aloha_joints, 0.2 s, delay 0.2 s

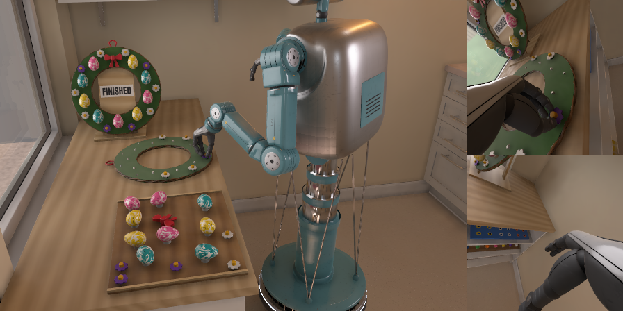R joints 29 17 -14 133 13 -115 24, 442 -203 201, 0 0 -100, 100 0 0, 96, tips 15 -12 123, 21 106 124, 4 106 125. L joints -12 13 1 133 7 -78 11, 365 267 36, 0 0 -100, -100 -5 0, 10, tips 15 -34 124, 23 -60 125, 6 -58 124. Torso joints 333. Base. Camera -621 1267 719, 58 -69 -44, -77 -64 -1
[-0.204, 0.227, 0.024, 2.313, 0.122, -1.355, 0.191, 0.10, 0.015, -0.034, 0.124, 0.023, -0.060, 0.125, 0.006, -0.058, 0.124, 0.514, 0.289, -0.253, 2.329, 0.233, -2.010, 0.420, 1.00, 0.015, -0.012, 0.123, 0.021, 0.106, 0.124, 0.004, 0.106, 0.125, 0.333, 0.000, 0.000, 0.000]

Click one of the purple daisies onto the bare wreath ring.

[-0.199, 0.229, 0.023, 2.318, 0.122, -1.367, 0.191, 0.07, 0.016, -0.038, 0.123, 0.023, -0.059, 0.125, 0.006, -0.060, 0.125, 0.515, 0.289, -0.252, 2.330, 0.233, -2.010, 0.420, 1.00, 0.015, -0.012, 0.123, 0.021, 0.106, 0.124, 0.004, 0.106, 0.125, 0.333, 0.000, 0.000, 0.000]
